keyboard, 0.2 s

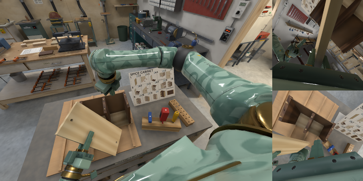R -120 380 362, -5 97 23, 51 -17 84, 0. L -211 471 192, 16 -9 98, -84 51 19, 16. Base. Head -30 45. Camera 1626, 0 71 71, 100 0 0

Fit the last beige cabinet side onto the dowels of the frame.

R> d18 f21 w26 i3 q13 l2 L> d12 r14 w8 k1 q4 l12 x15
